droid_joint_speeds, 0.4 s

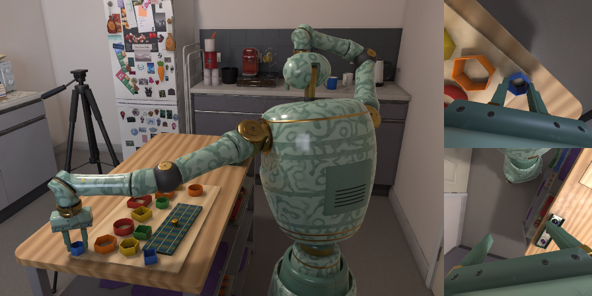R joints 150 34 -91 101 -96 135 -157, 387 -140 394, 0 0 -100, 0 100 0, 110. L joints 136 111 -107 40 108 -110 -40, 114 821 30, 1 0 -100, 11 99 0, 36. Torso joints 224. Base. Camera -890 733 695, 87 -34 -36, -37 -93 -2

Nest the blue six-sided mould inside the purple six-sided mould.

[0.00, 0.00, 0.00, 0.00, 0.00, 0.00, 0.00, 0.00, -0.17, 0.00, 0.28, 0.10, 0.06, -0.22, 0.16, 0.72, 0.000, 0.000, 0.000, 0.000]
